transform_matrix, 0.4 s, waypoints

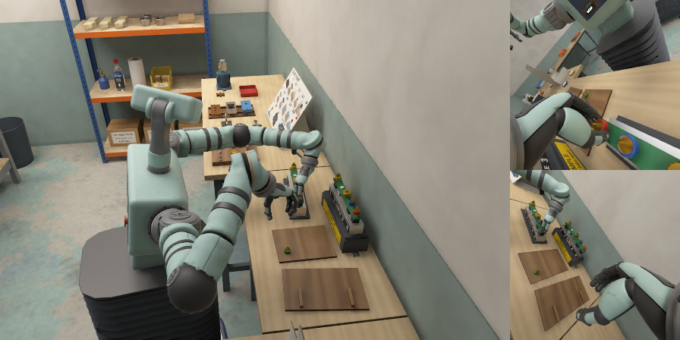R 348 -272 335, 0 0 -100, 98 17 0, 42, tips 13 12 105, 18 66 105, 3 67 105. L 555 79 97, 0 0 -100, 65 76 0, 17, tips 14 -25 105, 17 -55 106, 3 -53 105. Base. Camera 76 -1029 1002, 22 80 -55, 96 -27 -1
right matrix: -0.175 0.985 -0.002 0.348 0.985 0.175 0.002 -0.272 0.003 -0.001 -1.000 0.335; gripper: 0.042; thumb: 0.013 0.012 0.105; index: 0.018 0.066 0.105; middle: 0.003 0.067 0.105
left matrix: -0.762 0.647 -0.002 0.555 0.647 0.762 -0.002 0.079 0.000 -0.003 -1.000 0.097; gripper: 0.017; thumb: 0.014 -0.025 0.105; index: 0.017 -0.055 0.106; middle: 0.003 -0.053 0.105
base: 0.000 0.000 0.000

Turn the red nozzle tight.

right matrix: -0.175 0.985 -0.002 0.348 0.985 0.175 0.003 -0.273 0.003 -0.001 -1.000 0.335; thumb: 0.013 0.011 0.105; index: 0.018 0.066 0.106
left matrix: -0.990 0.144 -0.003 0.554 0.144 0.990 0.002 0.078 0.003 0.001 -1.000 0.096; gripper: 0.024; thumb: 0.014 -0.021 0.105; index: 0.017 -0.059 0.106; middle: 0.003 -0.058 0.105
